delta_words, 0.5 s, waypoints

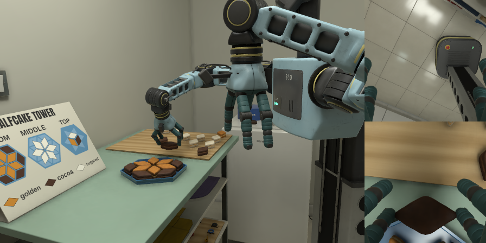R -64 331 1186, 15 87 47, 96 -1 -28, 69, tips 19 -43 131, 19 42 131, -19 44 131, -19 -44 131. L 120 148 565, 0 100 0, -12 0 99, 112, tips 19 66 131, 19 -66 131, -19 -66 131, -19 66 131. Base. Camera 419, -1 21 98, 100 4 0

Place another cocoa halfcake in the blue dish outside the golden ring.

R left 18 down 30 near 37 cw 7 tipleft 1 open 1t500501500i500500500m500492500r500508500 L right 0 tipaway 0 B500500500
